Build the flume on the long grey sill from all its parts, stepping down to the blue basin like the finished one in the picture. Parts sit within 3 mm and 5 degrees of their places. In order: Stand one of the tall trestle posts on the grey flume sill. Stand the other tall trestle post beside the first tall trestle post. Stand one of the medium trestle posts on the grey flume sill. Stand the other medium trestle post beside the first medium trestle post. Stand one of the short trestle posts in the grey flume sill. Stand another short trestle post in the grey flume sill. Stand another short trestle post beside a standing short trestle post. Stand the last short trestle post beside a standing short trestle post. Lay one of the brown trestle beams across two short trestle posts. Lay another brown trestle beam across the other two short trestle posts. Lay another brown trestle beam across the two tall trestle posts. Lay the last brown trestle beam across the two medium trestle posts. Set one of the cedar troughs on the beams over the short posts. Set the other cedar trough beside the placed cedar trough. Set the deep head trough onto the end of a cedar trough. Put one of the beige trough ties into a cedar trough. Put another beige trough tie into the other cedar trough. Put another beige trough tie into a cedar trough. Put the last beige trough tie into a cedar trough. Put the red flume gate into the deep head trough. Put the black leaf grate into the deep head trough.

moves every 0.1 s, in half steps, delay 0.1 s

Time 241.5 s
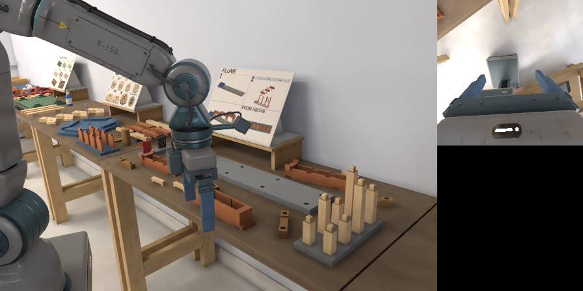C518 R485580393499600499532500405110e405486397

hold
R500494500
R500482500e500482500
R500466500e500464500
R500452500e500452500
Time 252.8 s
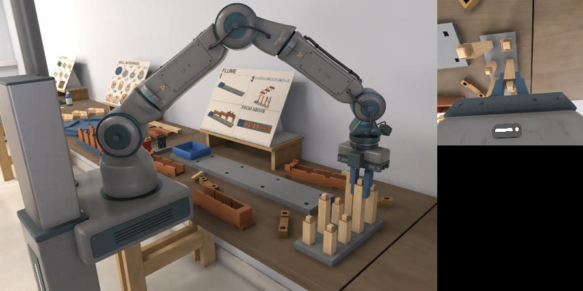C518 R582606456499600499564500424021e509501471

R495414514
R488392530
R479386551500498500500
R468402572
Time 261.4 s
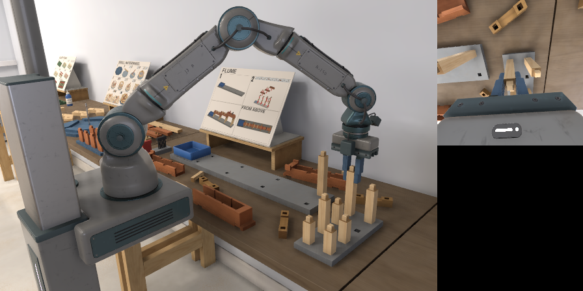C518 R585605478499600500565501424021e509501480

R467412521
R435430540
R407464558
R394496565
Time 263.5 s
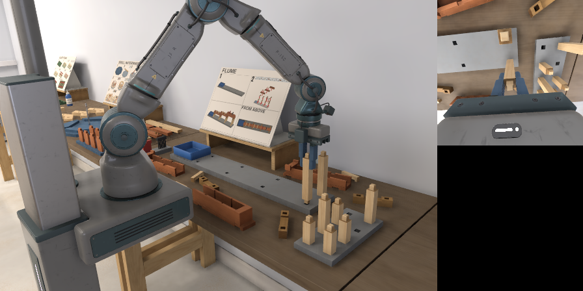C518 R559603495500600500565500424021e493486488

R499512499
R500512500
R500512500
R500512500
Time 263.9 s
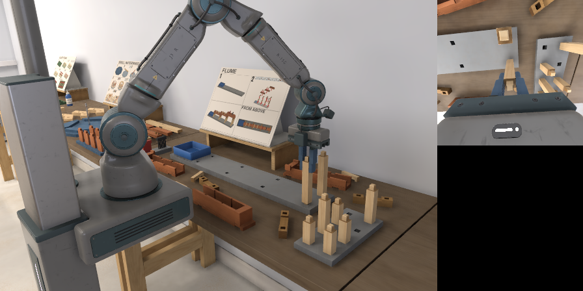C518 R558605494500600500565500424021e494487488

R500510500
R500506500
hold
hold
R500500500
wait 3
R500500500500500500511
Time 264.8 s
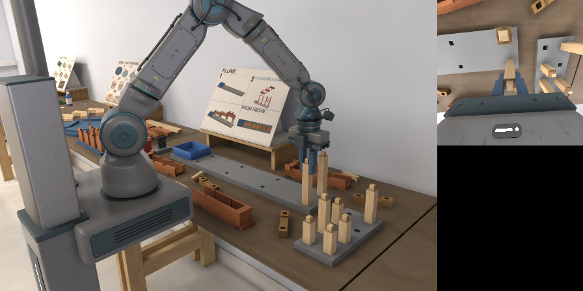C518 R558606494500600500565500424021e495487488

hold
hold
hold
R500496500
R500480500
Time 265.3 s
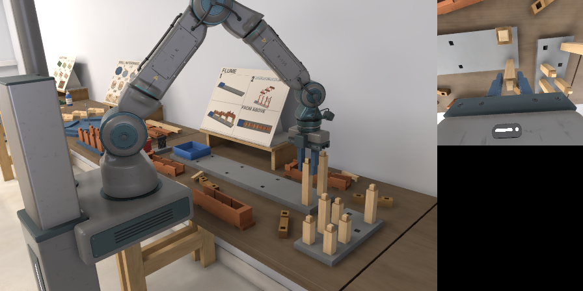C518 R558606494500600500565500424032e494487488

R500458500
R500424500
R507404493
R537416472
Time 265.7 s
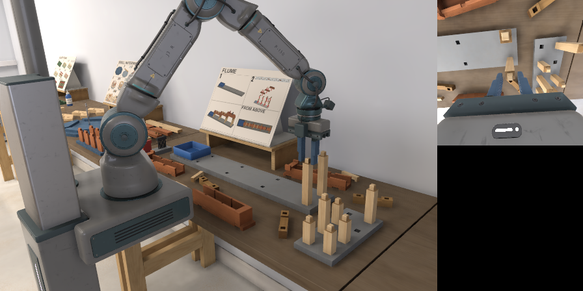C518 R559593494500600500565500424032e488482487

R568450449
R593488431
R598512425500500500506
R598526425
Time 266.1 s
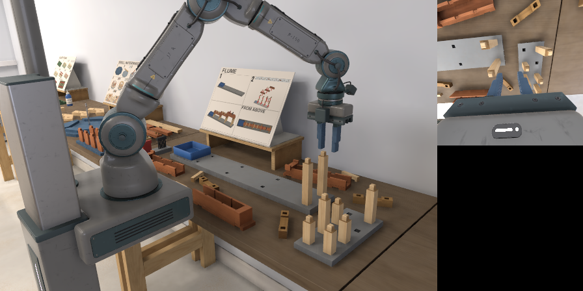C518 R575587482499600500565500424036e497488482

R596536428
R586548435
R571554446
R543550466
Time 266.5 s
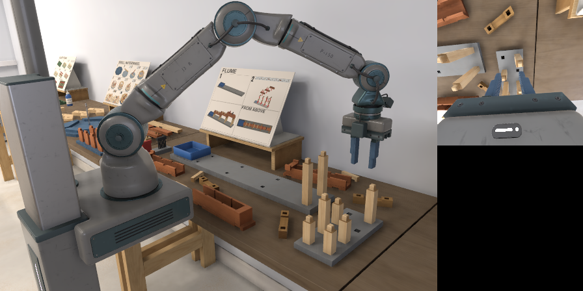C518 R592596468499600500565501424038e512504475

R519542485
R504528498
R501516501
R500508500
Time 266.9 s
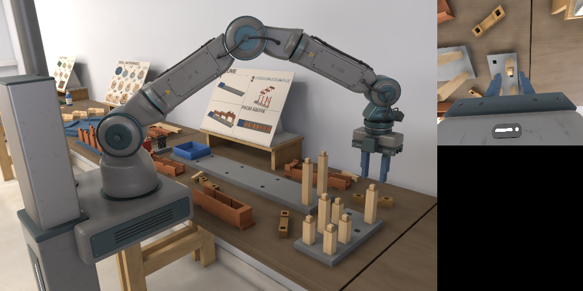C518 R595602467500600500565500424038e515508474

R500504500
hold
hold
R499520501
R499540501
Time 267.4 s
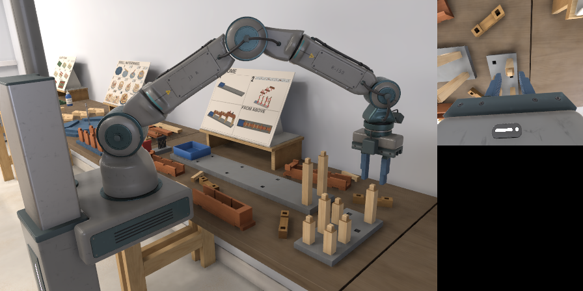C518 R595603467500600500565500424038e515509474

R499556501
R500554500
R500544500
R500526500500500500500
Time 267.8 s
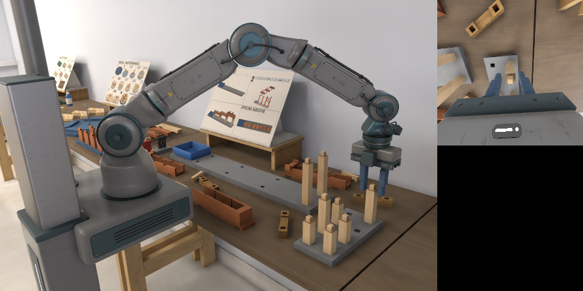C518 R595614467500600500565500424038e518514474

R500514500
R500508500
hold
hold
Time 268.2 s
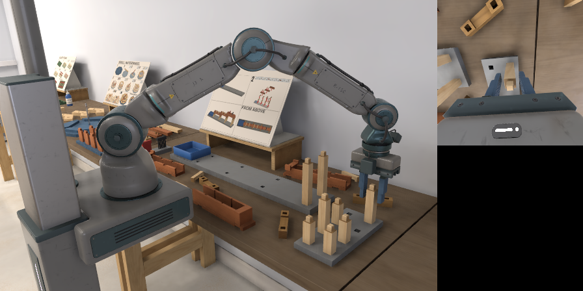C518 R595617467499600500565500424038e519515474

R500500500500500500472
hold
hold
hold
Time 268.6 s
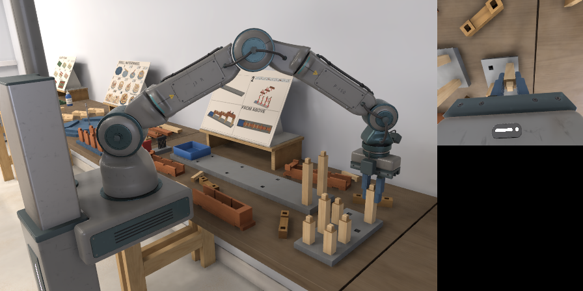C518 R595617467499600500565500424021e519515474

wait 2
R500478500
R500452503
R498422517
R495412540
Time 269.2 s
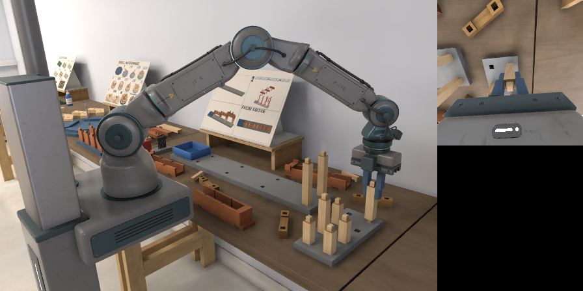C518 R595611467500600500565500424021e516511475

R492428578
R489456611
R484476628
R478478628
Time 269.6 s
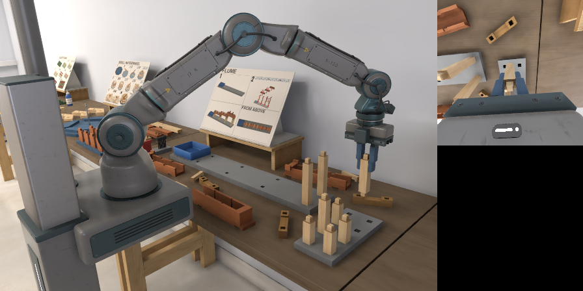C518 R594598484500600500565500424021e512505484

R467482625
R455484623
R439492616
R426496607
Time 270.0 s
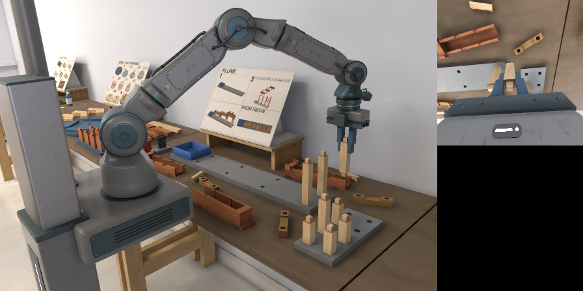C518 R586595510500600499565500424021e506501496

R412504596
R403508587
R395512576
R390516567
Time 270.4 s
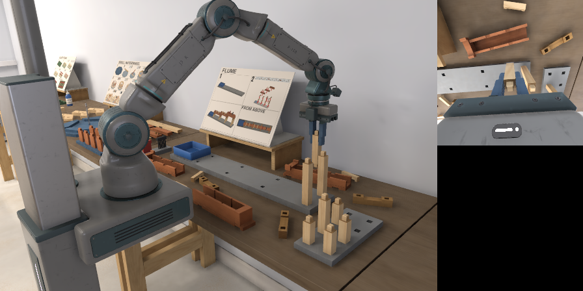C518 R568596529500600499565500424021e494493504

R387524558
R394532551
R427544533
R465552516
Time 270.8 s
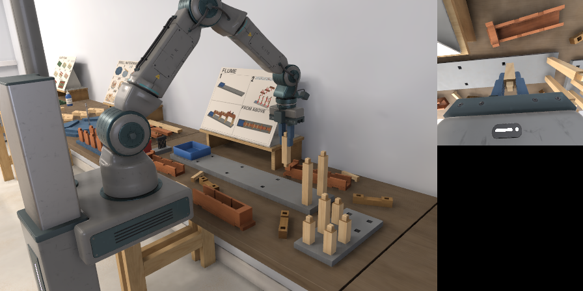C518 R547601541500600500565499424021e485488509

R492546503
R499530501
hold
hold
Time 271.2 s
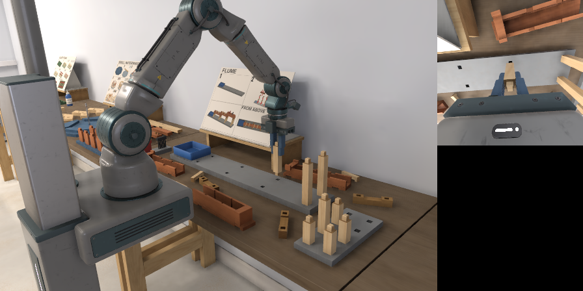C518 R544609542500600500565500424021e488490511

hold
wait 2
R501502499
R503508500
R504512498
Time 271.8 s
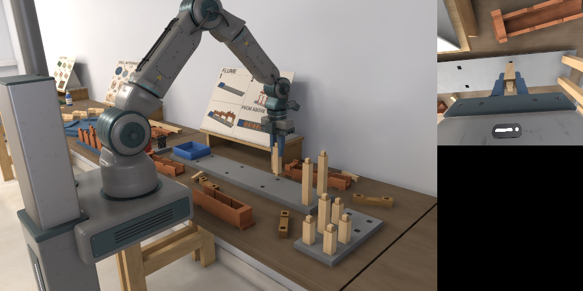C518 R544609542500600500565500424021e488491511

R503512500
R501510501
R500512500
R500512500
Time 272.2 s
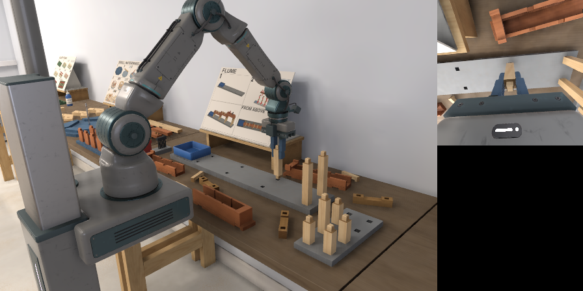C518 R545612542500600500565500424021e489492512

R500512500
R500512500
R500512500
R500512500
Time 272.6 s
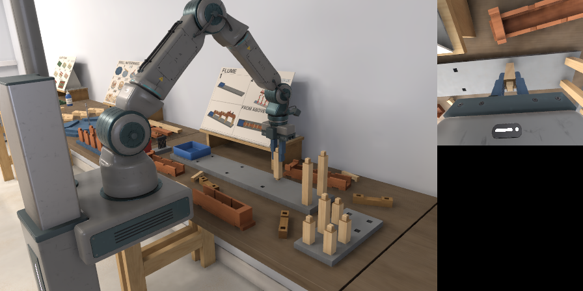C518 R545614542500600500565500424021e490493512

R500510500
R500506500
hold
hold
R500504500500500500511
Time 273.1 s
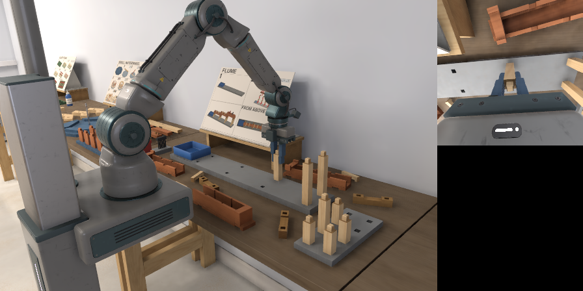C518 R545616542500600500565500424021e491494513

hold
hold
hold
R500492500
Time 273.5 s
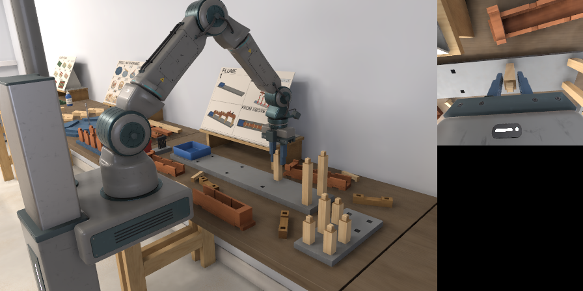C518 R545616542500600500565500424032e491494513

R500472500
R500444500
R499410499
R503390489
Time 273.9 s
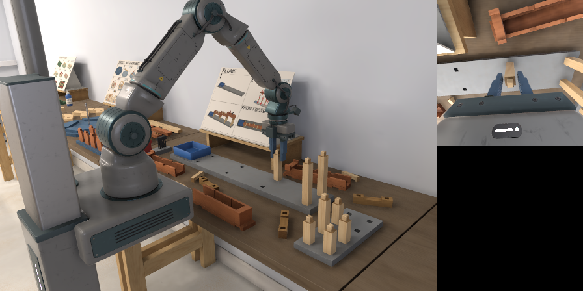C518 R545609542500600500565500424032e487489510

R509394459
R515416423
R521444393
R525462378500500500506
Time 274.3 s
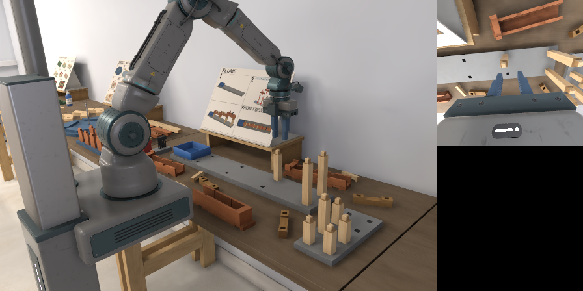C518 R547589531500600500565500424032e480480499

R526470371
R526474371
R526480371
R526492371e508496463
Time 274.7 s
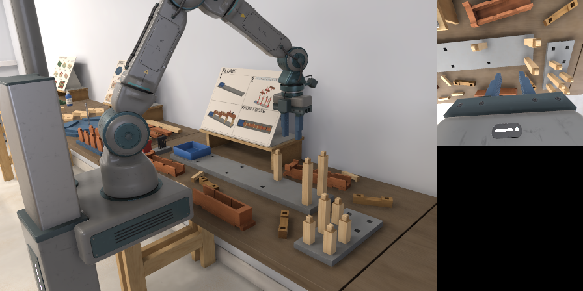C518 R552583505500600500565500424038e479477488

R525508369
R525522372
R525534372
R526540376
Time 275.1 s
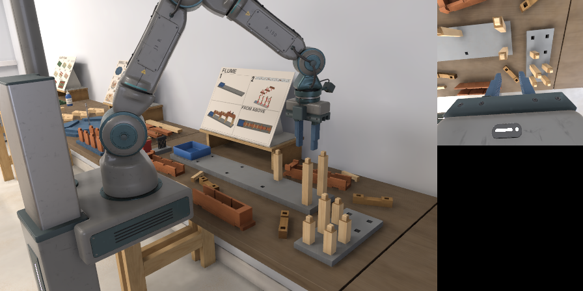C518 R556585479500600500565501424038e484479480

R522552386
R520558406
R511560445497500500500
R505550480
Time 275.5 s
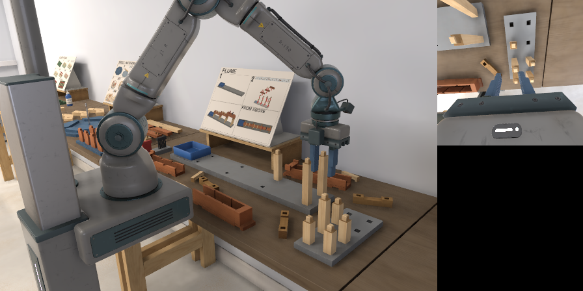C518 R561596457499600500565501424038e493485473

R500534500499500499500
R500520500
R499510499
R500506500
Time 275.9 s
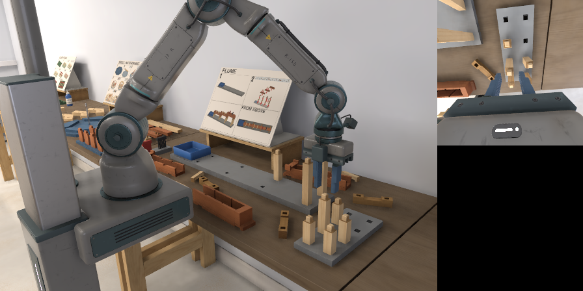C518 R561603456500600500565500424038e496487473

hold
hold
R497518503
R496538504
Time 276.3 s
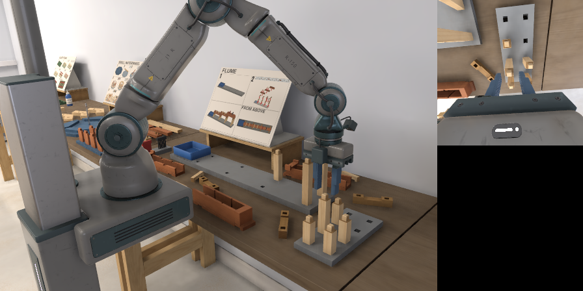C518 R561603457500600499565500424038e496487473

R497554503
R500554500
R500542500
R501528501
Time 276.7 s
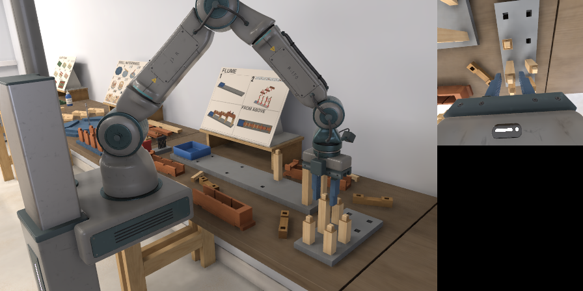C518 R560614457499600499565500424038e501492472

R501516501
R500508500
hold
hold
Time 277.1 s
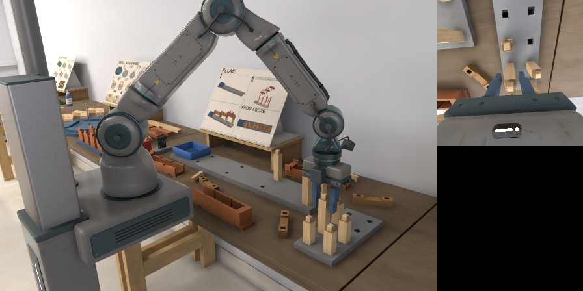C518 R560617457500600499565500424038e503493472

R500500500501500501472
hold
R500500500500500500500
hold
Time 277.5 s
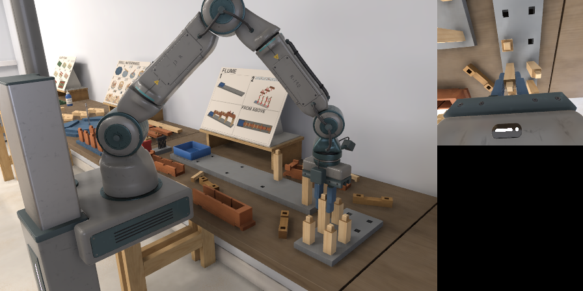C518 R560617457499600500566501424021e503493472

hold
hold
R500478500
R500452500
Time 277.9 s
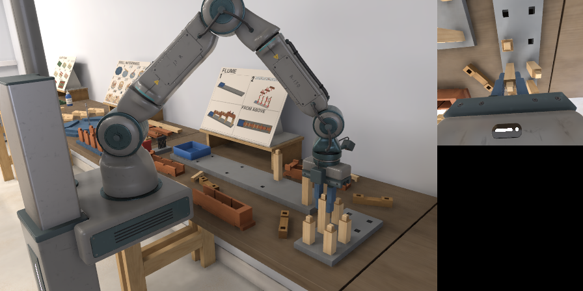C518 R560616457499600500566500424021e502492472

R497418506
R492400517
R476412554
R459440590
